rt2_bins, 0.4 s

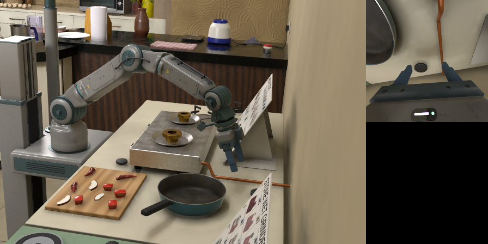R 751 -209 89, 36 -5 -93, 13 99 0, 80. Base. Camera 862 -1668 719, -19 93 -32, 98 22 4

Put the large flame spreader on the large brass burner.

0 177 102 109 127 112 112 70 128 128 128
